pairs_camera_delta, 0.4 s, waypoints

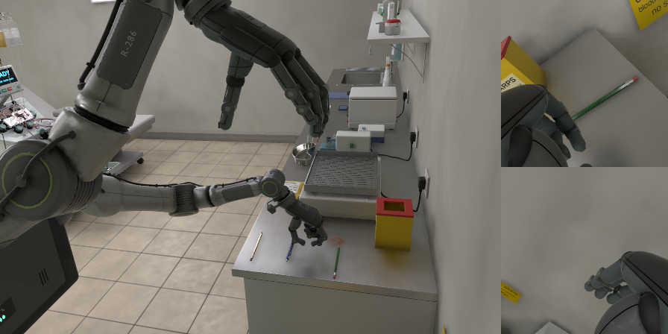R 28 -66 600, 7 92 40, 96 5 -28, 114, tips 18 -13 147, 25 124 148, 5 125 149, -15 125 145, -33 123 122. L 192 261 1391, 7 92 39, -97 -3 24, 6, tips 20 -38 128, 21 -74 130, 8 -51 88, -12 -48 78, -25 -47 71. Camera 1747, -7 -92 -40

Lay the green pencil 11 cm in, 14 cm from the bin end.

R: position x=+0 y=+0 z=+0 rotation rx=+0.1 ry=+0.0 rz=-0.1 | L: position x=+86 y=+18 z=-48 rotation rx=+0.4 ry=-0.2 rz=-0.6 grip=+1 thumb thumb_x=+0 thumb_y=+0 thumb_z=+0 index index_x=+0 index_y=+0 index_z=+0 middle middle_x=+0 middle_y=+0 middle_z=+0 ring ring_x=+0 ring_y=+0 ring_z=+0 little little_x=+0 little_y=+0 little_z=+0
